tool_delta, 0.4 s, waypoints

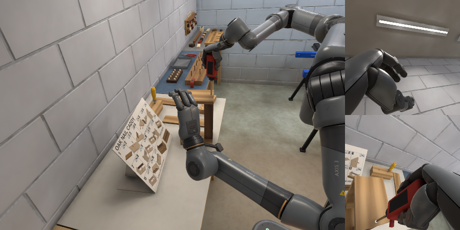R 140 434 1004, -7 100 6, -64 -9 77, 34, tips 4 20 122, 25 67 124, 6 74 124, -15 70 121. L -9 389 644, -39 -8 92, -11 99 4, 41, tips 17 -18 123, 26 -76 125, 6 -76 124, -15 -77 121. Base. Camera 892, -5 57 82, 100 8 0

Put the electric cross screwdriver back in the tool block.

R500502466500499500485t516551477i498475490m500481494r501494498 L500500499500500500501t500500500i500500500m500500500r500500500 B500500500
